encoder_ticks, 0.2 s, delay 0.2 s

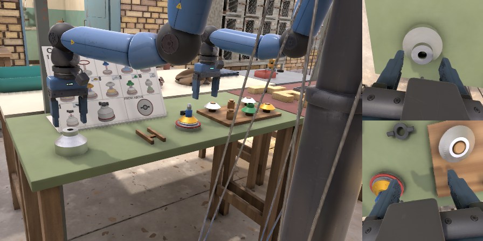R joints -15 7 88 0 -96 15, 465 -110 102, -1 0 -100, 0 -100 0, 84. L joints 33 5 89 0 -94 -33, 406 424 93, 0 0 -100, 0 -100 0, 64. Torso joints 845. Base. Camera -408 623 379, 77 -55 -33, -56 -82 6
1874,2126,3054,2052,960,2222,84,2419,2104,3063,2047,976,1677,64,845,0,0,2048

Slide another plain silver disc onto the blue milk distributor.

1989,2161,2978,2047,1003,2107,84,2419,2104,3063,2047,977,1677,64,845,0,0,2048
